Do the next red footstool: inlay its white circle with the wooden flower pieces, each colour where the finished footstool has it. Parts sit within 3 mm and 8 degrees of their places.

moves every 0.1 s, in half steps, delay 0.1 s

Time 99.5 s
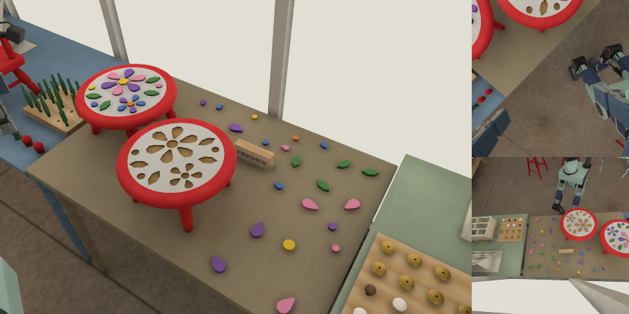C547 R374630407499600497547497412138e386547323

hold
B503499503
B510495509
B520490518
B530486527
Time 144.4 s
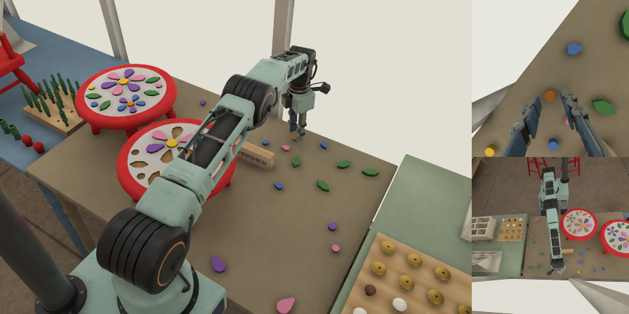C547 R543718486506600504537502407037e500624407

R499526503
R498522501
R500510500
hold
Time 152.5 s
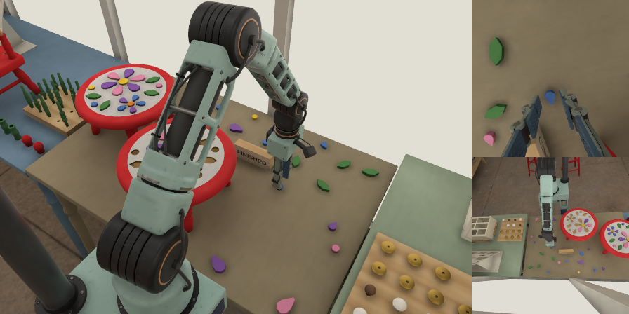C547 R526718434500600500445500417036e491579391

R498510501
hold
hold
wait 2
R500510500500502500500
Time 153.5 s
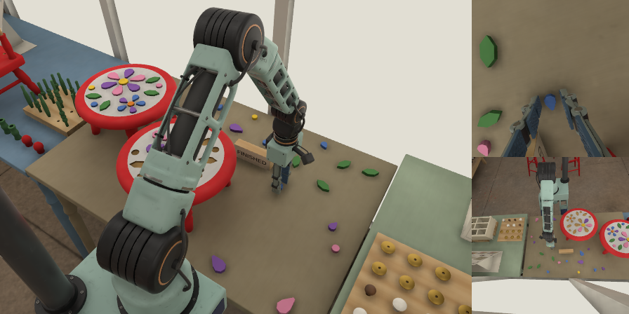C547 R526722434500600500444500417036e492582393

hold
R500500500500500500464
hold
hold
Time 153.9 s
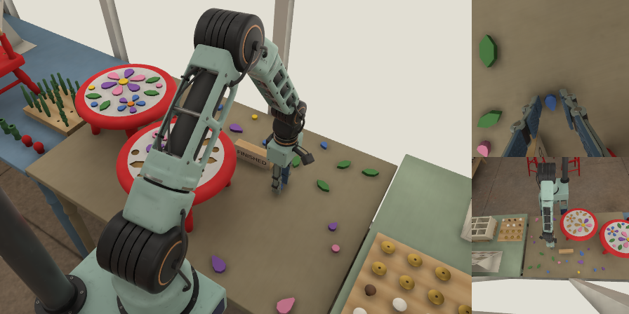C547 R526722434500600500444500417026e492582393

hold
hold
hold
hold
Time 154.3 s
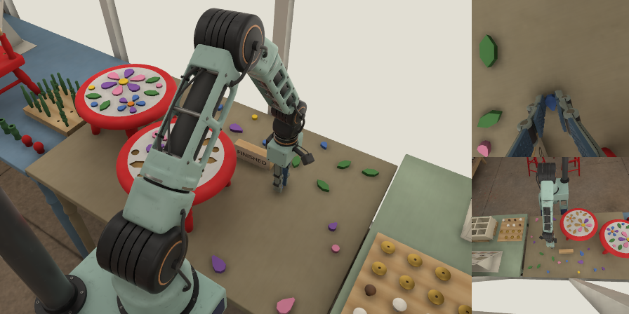C547 R526722434500600500444500417019e492582393

hold
R499486498
R496466497500498500500
R489440497500494500500
R483420493498490501500
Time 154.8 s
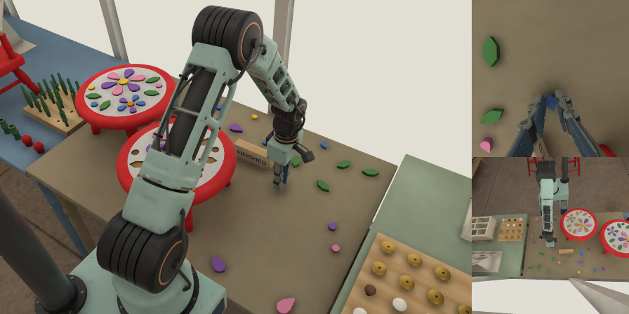C547 R526717434501600500445501416019e490577390

R480406493498486501500
R476402490498482501500
R474400489498480501500
R471402488498478501500
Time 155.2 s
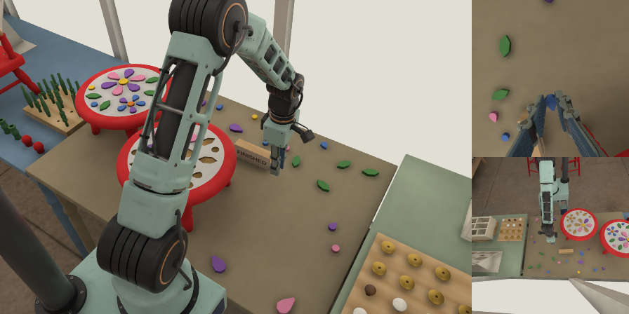C547 R521696432501600501455501411019e482564379

R461408487498478501500
R449416482498478501500
R433430477498478501500
R422448469498478501500
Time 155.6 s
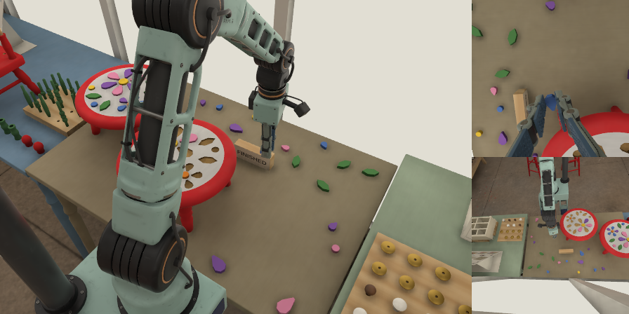C547 R513678429501600501469501405019e475556368

R411470466498478501500
R404490466498478501500
R401504465499478503500
R406510465499478503500
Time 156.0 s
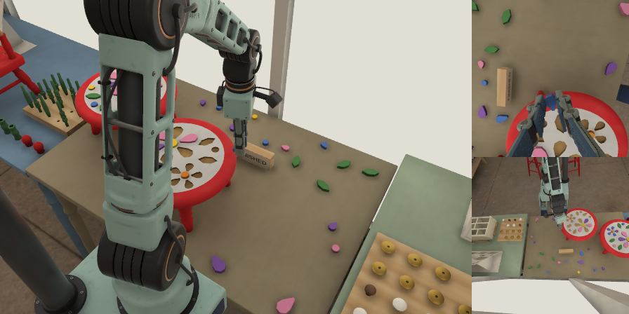C547 R491671421501600500488501401019e465548353

R412518468498480501500
R424526473498482501500
R444528480499486503500
R464526488501490502500
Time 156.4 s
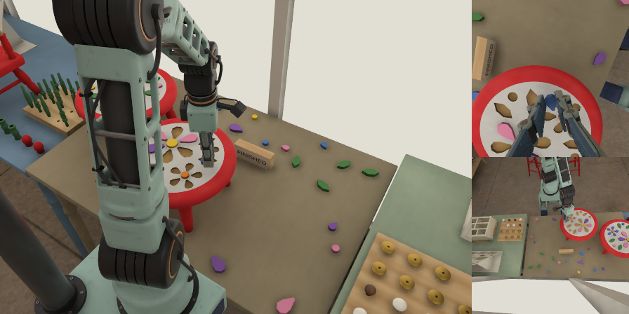C547 R475675415501600500501500400019e462547350

R484518495
R496512497
R500506500
hold
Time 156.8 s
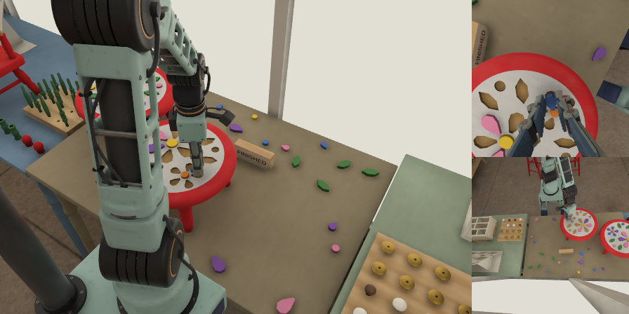C547 R470679413500600500505500400019e461547351

hold
R500504500
R500510500
R500514500
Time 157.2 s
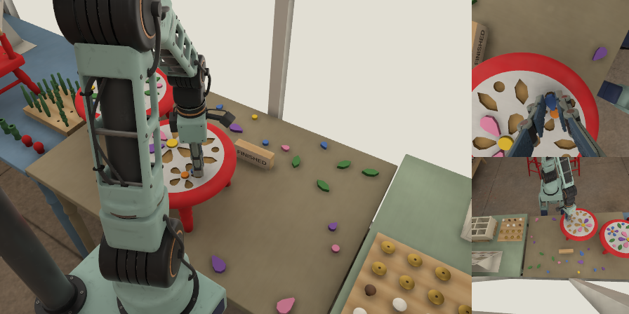C547 R470680413500600500505500400019e461548352

R500512500
R500510500
R500510500
R500510500
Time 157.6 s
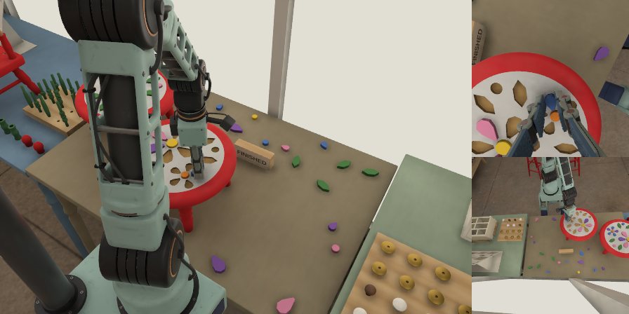C547 R470682413500600500505500400019e462548353

R500508500
hold
hold
R500502500498500501510
R500502500498500501507
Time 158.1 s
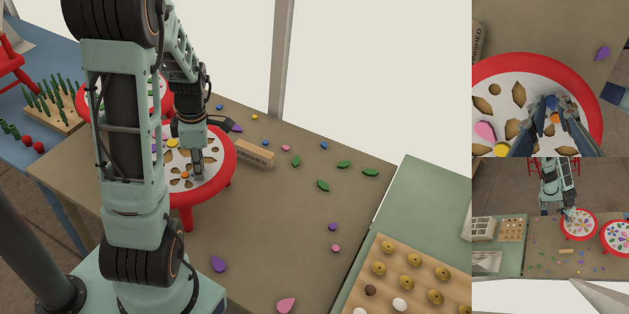C547 R470684413500600500505500400019e462548355

hold
hold
R501498502
R505486504500498500500
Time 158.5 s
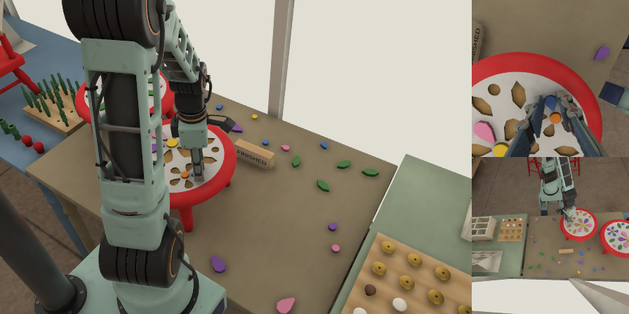C547 R470684413500600500505500400026e462548355

R514472509500496500512
R537466523500492500500
R560468540500486500500
R579480553500480500500
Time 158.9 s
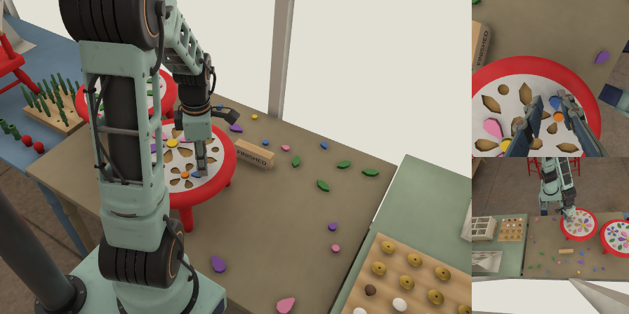C547 R475678417500600500510500401038e464548354

R589490559500472500500
R591496560500466500500
R594498560502464499500
R592500561501464497500
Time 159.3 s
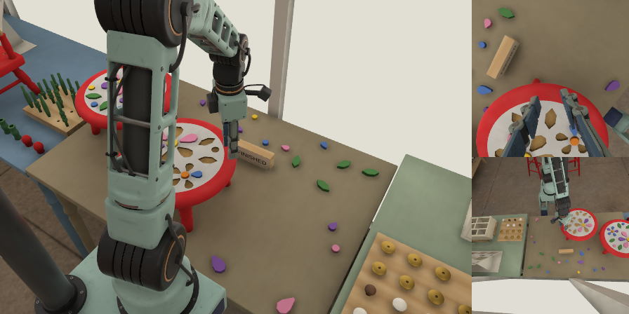C547 R495675430499600499532500405038e472554365

R591502560501464497500e555536547
R591508560502464499500
R593514559502464499500
R587524560502464499500
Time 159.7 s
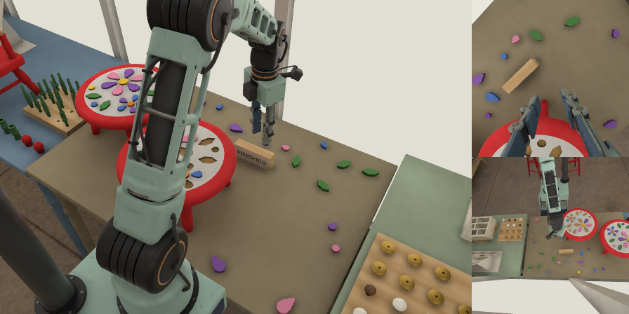C547 R516676443499600499557500418038e485563376

R586536558502464499500
R578554551502464499500
R565574544502464499500
R544590531502464499500
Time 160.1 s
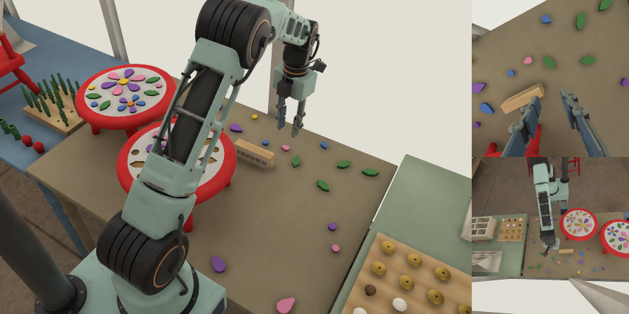C547 R534686455499600499578500437038e499580387

R527600520504464498500
R517604514504468498500
R512596509502474499500
R507576505501480497500
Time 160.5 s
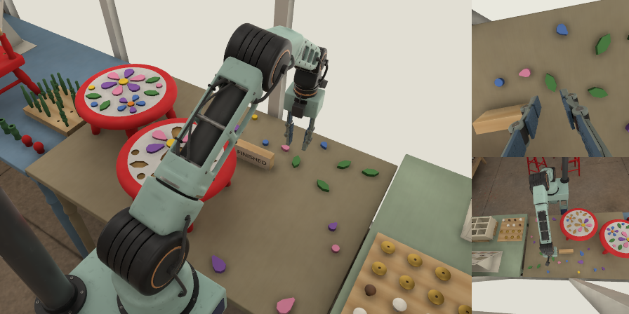C547 R540708459499600499591501458038e506594393

R505554504502486499500
R502530504
R500516500
R498506501
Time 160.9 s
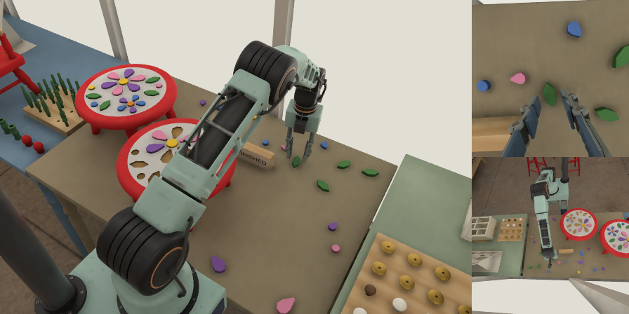C547 R541718460499600500594501466038e508600395

hold
hold
hold
R499510498
R499518498
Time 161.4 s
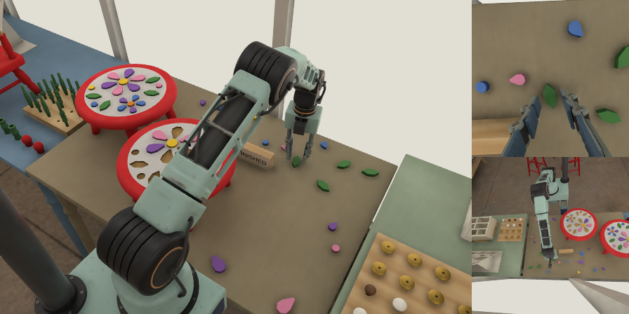C547 R541719460499600500594500466038e508600395

R500516500
R500508500
hold
hold
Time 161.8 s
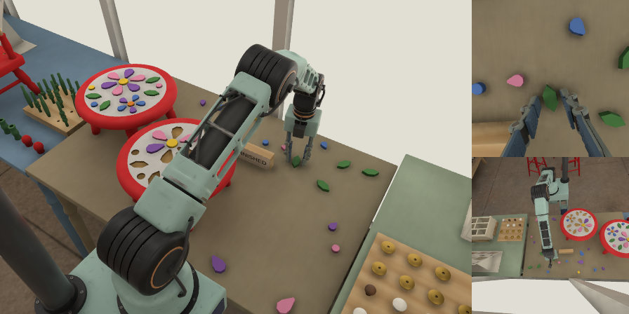C547 R541722460499600500594501466038e508602396

hold
R501500502500498500462
hold
R500500500
hold
